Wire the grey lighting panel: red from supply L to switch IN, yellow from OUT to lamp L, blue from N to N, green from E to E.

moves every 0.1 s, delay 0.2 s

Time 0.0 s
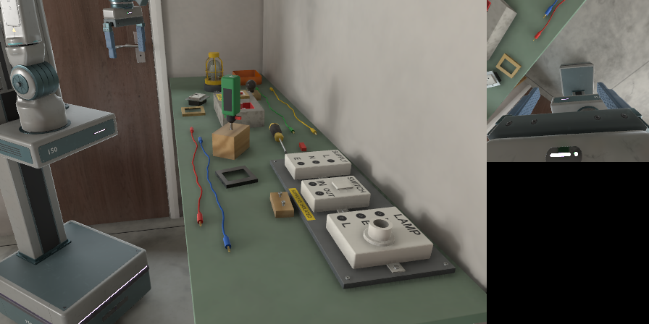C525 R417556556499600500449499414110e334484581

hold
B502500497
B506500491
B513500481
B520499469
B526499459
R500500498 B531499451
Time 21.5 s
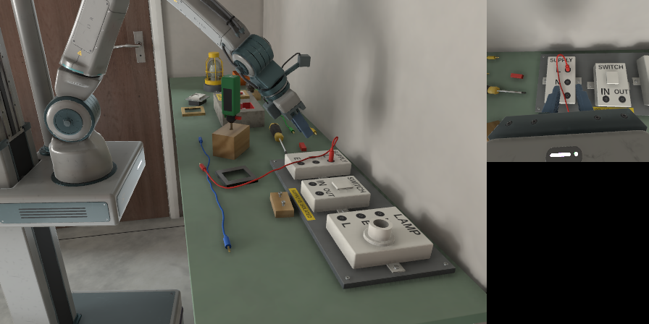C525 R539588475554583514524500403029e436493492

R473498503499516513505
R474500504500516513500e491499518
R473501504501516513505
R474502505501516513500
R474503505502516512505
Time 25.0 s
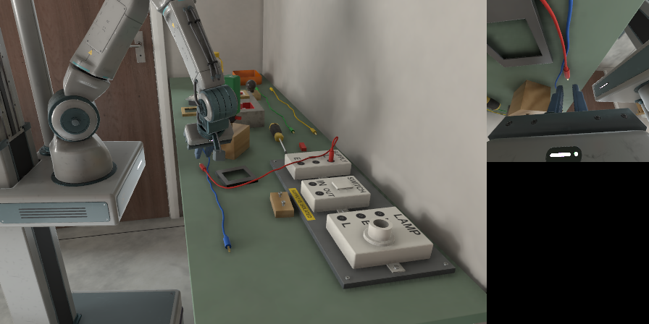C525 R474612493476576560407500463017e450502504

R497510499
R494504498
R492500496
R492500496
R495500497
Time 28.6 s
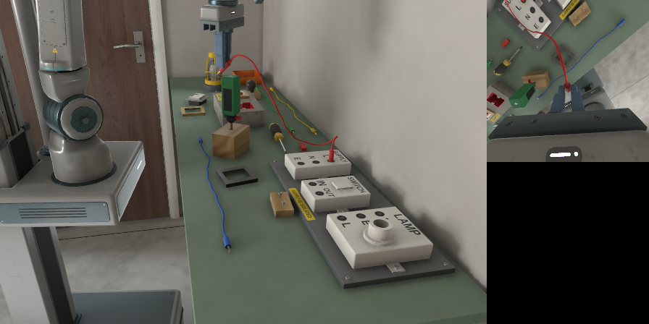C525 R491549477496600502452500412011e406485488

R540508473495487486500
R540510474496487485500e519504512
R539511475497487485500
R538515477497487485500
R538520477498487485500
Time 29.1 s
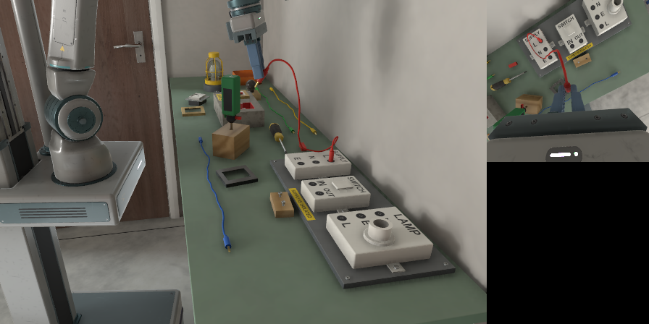C525 R513553462524597494477500403011e415486494

R535526479499487485500
R532531483500487484500
R527537487501487484500
R522541490501487485500
R517544493502487485500
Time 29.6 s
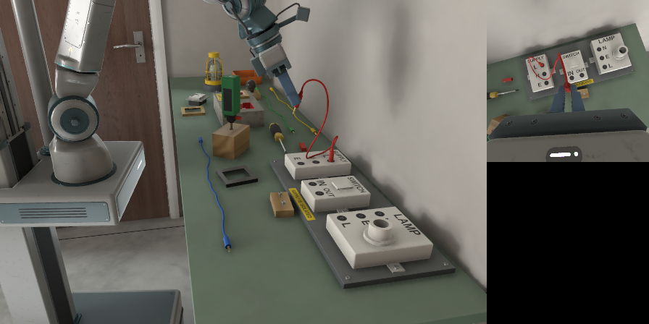C525 R531565452549587500501500400011e428490494

R512547497502488485500
R509548499502490487500e525513480
R507548501502493491500e529516484
R506542502502495495500
R503529501
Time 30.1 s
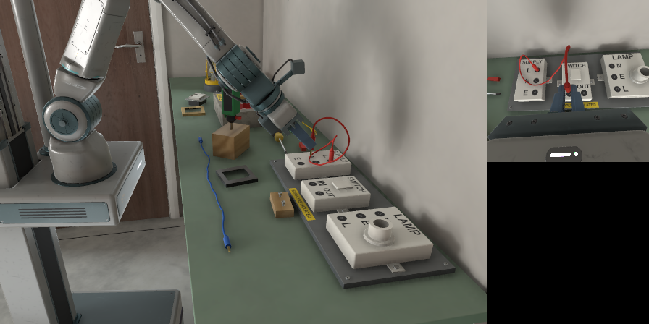C525 R538586449566574513521499402011e439495484

R501516501
hold
hold
R500500500
hold
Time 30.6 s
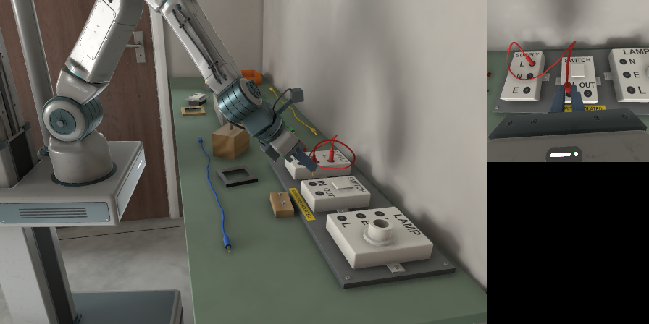C525 R540599450568571518525500403011e448500480

R500502500500500499500
R500505499501500498500
R500508498501500498500
R500509499
R499509500
R499508500
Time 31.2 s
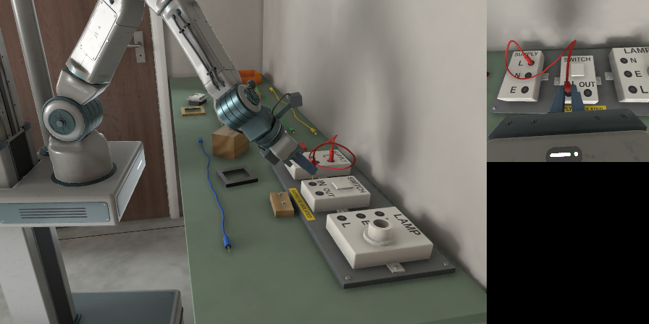C525 R540601449570569518525500403011e449501479

R500508500
R500508500
R499510500
R499511500
R499514500
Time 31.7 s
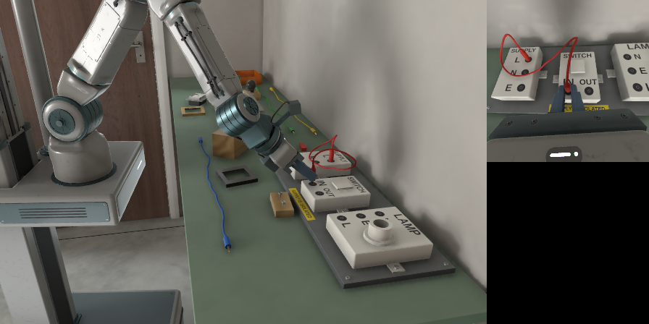C525 R540605449570569518525500403011e451502479

R499515500
R499516500
R499514500499500504500
hold
hold
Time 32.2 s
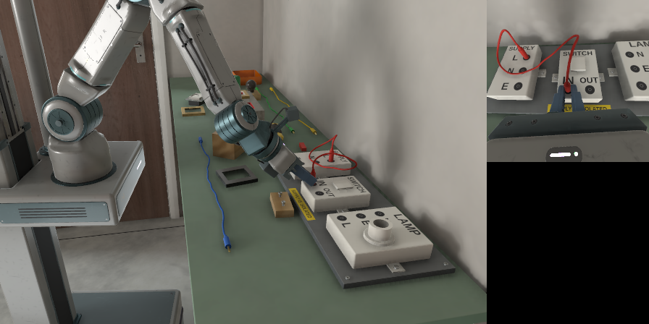C525 R540608449572567518525499403011e453504478

R499507500500500502500
R499504500
R499501500
R499499500
R498498500
hold
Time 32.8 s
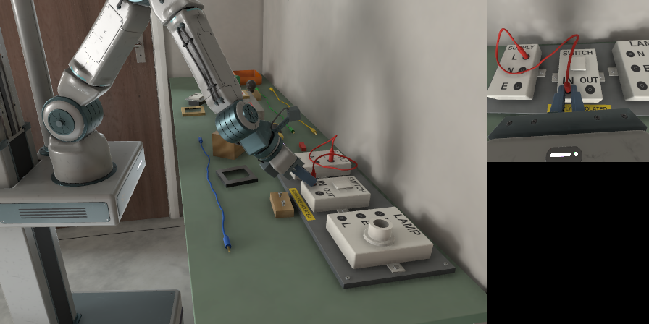C525 R540608449571568518525499403011e453504478

hold
R499499500
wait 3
R500500500
hold
hold
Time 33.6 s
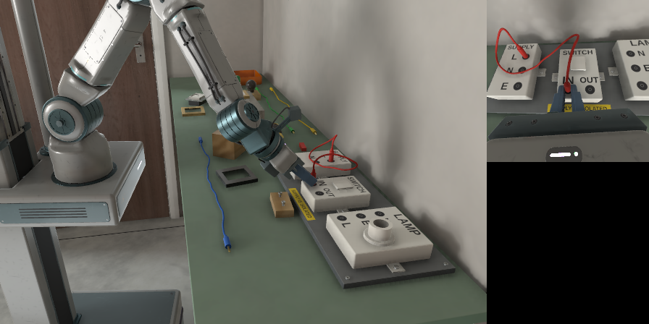C525 R540608449570569518525500403011e453504478

hold
R500500500500500500510
R500500500500500500507
hold
hold
hold
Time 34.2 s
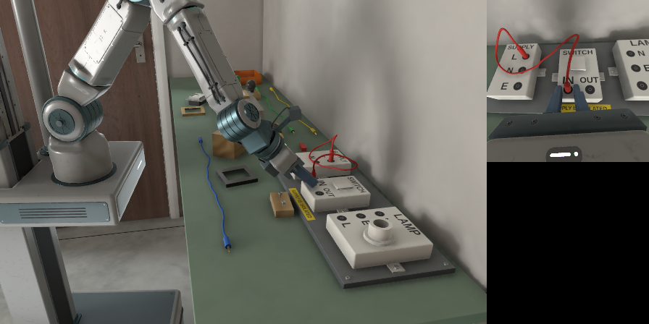C525 R540608449570569518525500403021e453504478

hold
R491488498
R483475498500500501500
R478463504500497503500
R479461512499493505500
R485466517497488507500
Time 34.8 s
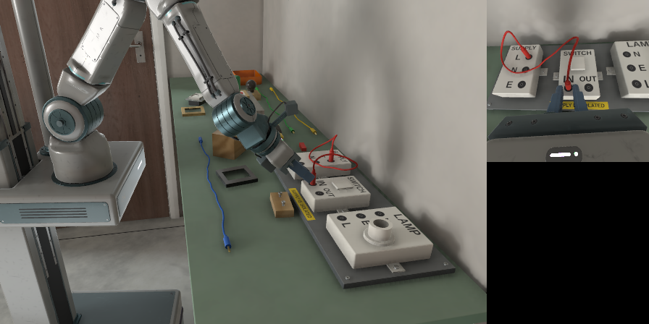C525 R537603449570569518525500403018e448500479

R490474519496485509503
R496483522495484510500
R499488525495484510500
R501492528494483509500
R503496529494483509505
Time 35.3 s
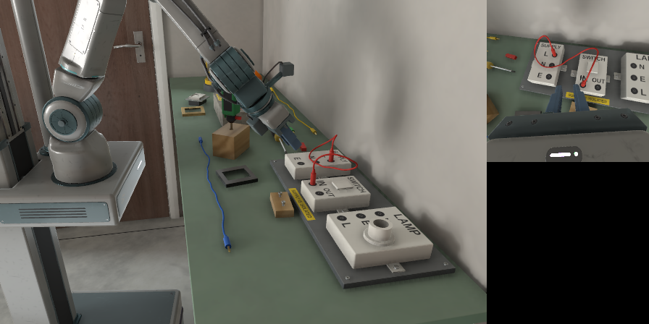C525 R530588457555579527545500411021e437494483

R505499529493484509500
R506500529493484508503
R507500529493484507500
R507502528492484507500e516509517
R508503528491484507500
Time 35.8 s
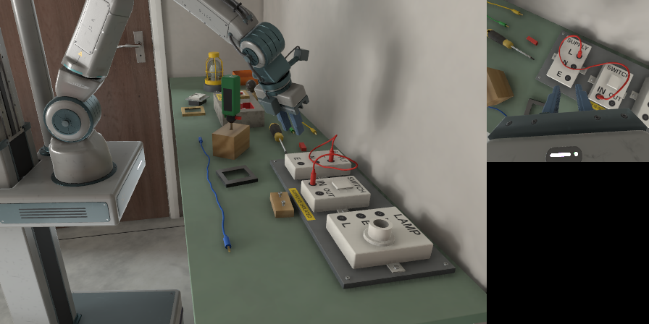C525 R532586470535589531567500425029e441496489

R508504528491484506505
R508504527491484505500
R508504527491483505503
R509504529490483504500
R509504528490484504500
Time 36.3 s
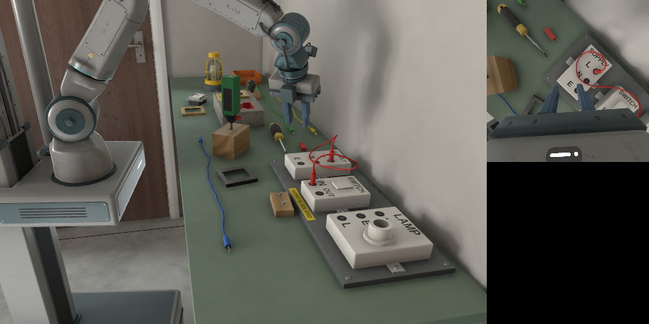C525 R536587486513596523587500450034e449501497

R508504527490484503500
R509504527490484502505
R509504528489484502500
R508504528489484501503
R509505528489484500500
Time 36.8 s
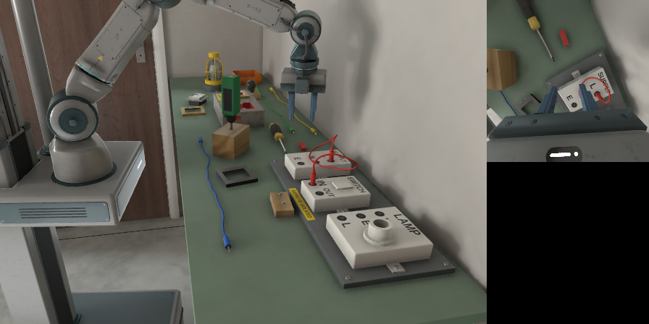C525 R541589500502600507598500478042e456507506

R508504528490484500500
R508504528490484499500e504514525
R508504528489484499503
R508504529489484498500
R508504528489484497500
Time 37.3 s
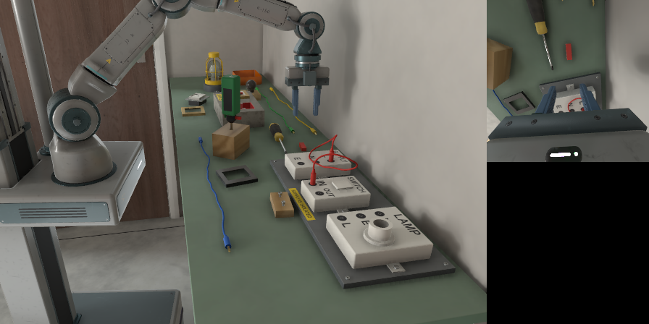C525 R546591515501599488600500507045e460514517

R507505528490484496500
R507505529490484496500
R507504529490484496500
R507504529490484495500
R506504529491484494500
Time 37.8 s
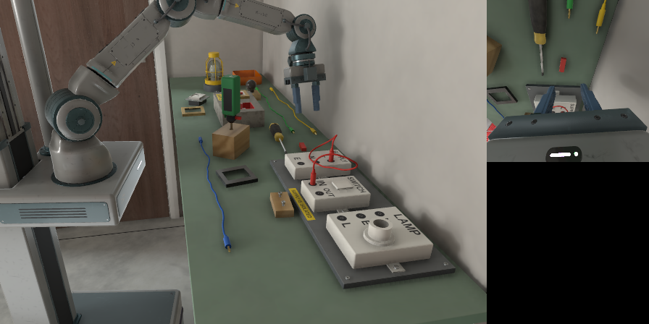C525 R551593530512595471593500536048e459520529

R506504529491484494500
R506504529492484493500
R506505530492484493500
R505505532493485493500
R505506533494487493500
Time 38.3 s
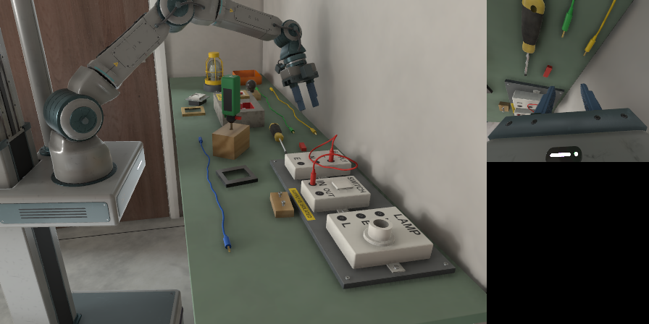C525 R554595543528588461581500559048e456524539

R504505529496491495500
R502503522e498512512
R501502511
hold
R500500499
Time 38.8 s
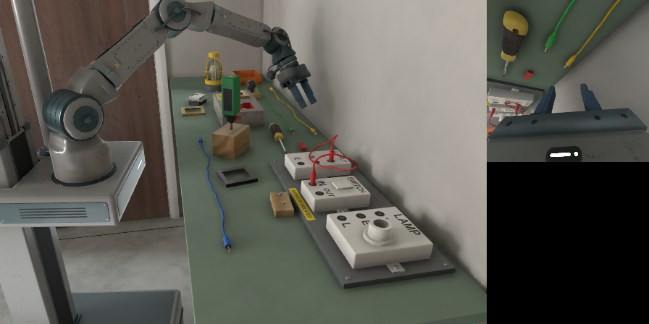C525 R557598560545580460566500575048e453529548

hold
R501501500500500500486
R503508498499499498500
R506518495497499497500
R508527494496499495500
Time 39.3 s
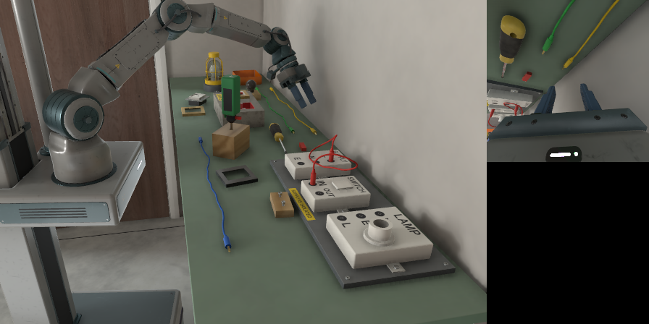C525 R557598561545580460566500575034e453530548

R510532494496499494500
R509532494496498495500
R508529495496498496500
R505523496498499497500
R502516498
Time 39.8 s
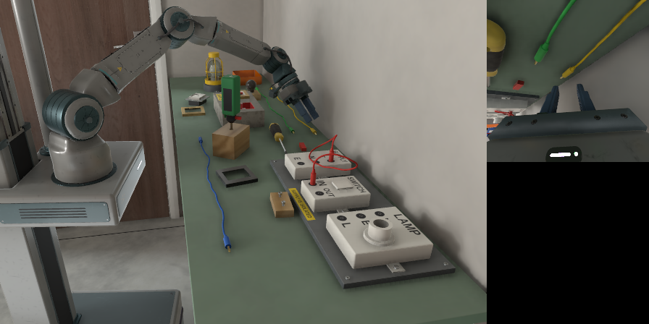C525 R561611558552573456564500577034e454538553

R500508499
hold
hold
hold
R500500501
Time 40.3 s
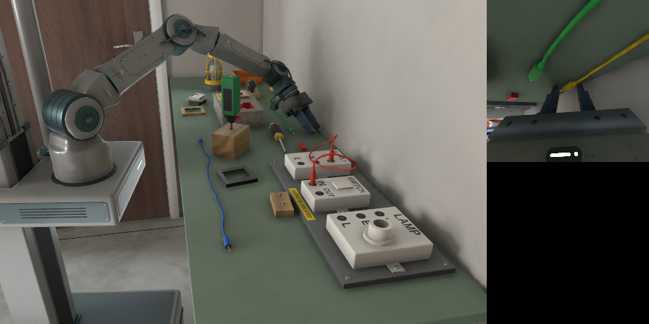C525 R563619557555571456563500577034e455542555

R499500502500500500466
hold
hold
hold
R500500499
R497492496
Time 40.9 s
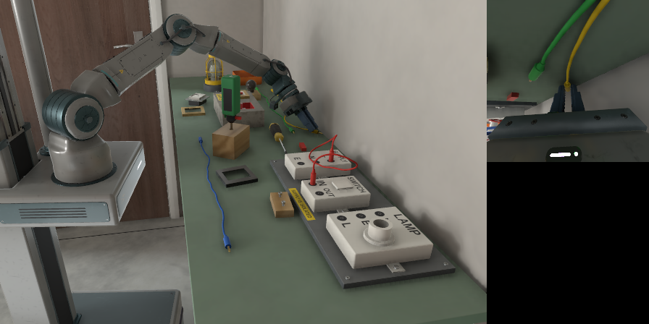C525 R562618558555571456563499577010e455542555

R493480492500501501500
R488466488502505503500
R485461484504510506500e495473485
R486462481507513508500e500476482
R488467480508515508500e505480479
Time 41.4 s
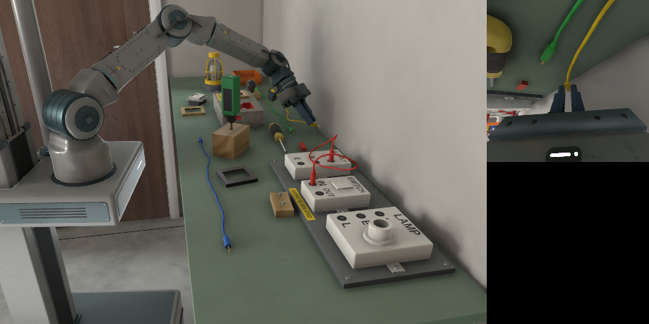C525 R559609554551573455567500574010e453536553

R489472477509516508500e508483478
R490475474509516508500
R491478471510515507500
R492482468510515507500
R493487465510515506500
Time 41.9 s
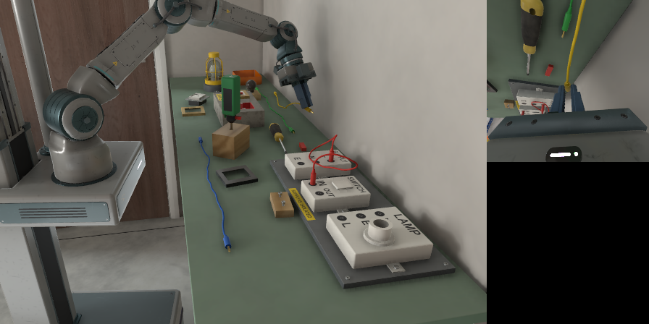C525 R553595544530584456583500556010e454525542

R495491464510515506500
R496495463511515505500
R497498462511515504500
R497499462512515503500
R498500462512515503500
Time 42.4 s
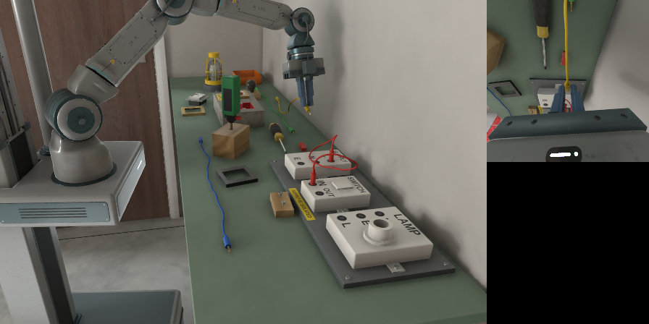C525 R549588526511594467595500532010e458518529

R499500462512516502500e506494476
R498501463511516502500
R497499463511515501500
R497497463512515500500
R497496462512515499500
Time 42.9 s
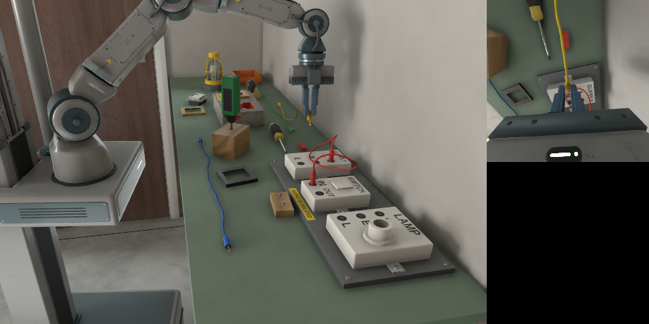C525 R547589505500599488600501501010e461514515

R497495463512515498500
R496494463511515498500
R496493464511515498500
R496492465511515497500
R496490465512515496500e493492479
